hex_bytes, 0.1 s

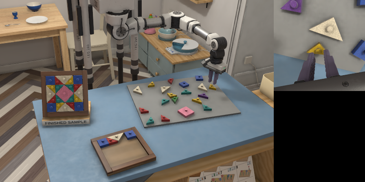R 427 878 1464, 0 100 1, -69 -1 73, 20. Base. Camera 936, 1 54 84, 100 -1 0

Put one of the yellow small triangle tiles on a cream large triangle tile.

80F7FD859800800800D1A800800800
